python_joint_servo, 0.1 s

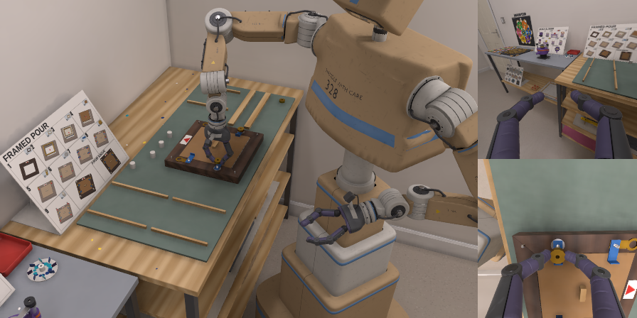R joints 93 43 -126 105 -56 -7 -157, 343 -325 875, 0 -1 -100, 60 -80 1, 18, tips 0 -17 145, 0 17 145. L joints -21 41 -50 130 38 -16 98, 332 180 969, 90 -33 -27, -35 -94 0, 42, tips 0 30 146, 0 -29 147. Torso joints 589. Base. Camera 968 905 1937, -40 -69 -61, -87 50 1
right.servo_j([1.615, 0.747, -2.197, 1.829, -0.985, -0.124, -2.747])
right.gripper.move(0.018)
right.move_thumb(0.000, -0.017, 0.145)
right.move_index(0.000, 0.017, 0.145)
left.servo_j([-0.367, 0.712, -0.878, 2.269, 0.666, -0.275, 1.715])
left.gripper.move(0.042)
left.move_thumb(0.000, 0.030, 0.146)
left.move_index(0.000, -0.029, 0.147)
torso.move(0.589)
base.move(0.000, 0.000, 0.000)

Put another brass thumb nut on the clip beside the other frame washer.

right.servo_j([1.608, 0.729, -2.193, 1.808, -0.983, -0.117, -2.746])
right.gripper.move(0.004)
right.move_thumb(0.000, -0.002, 0.139)
right.move_index(0.000, -0.005, 0.136)
left.move_index(0.000, -0.030, 0.147)
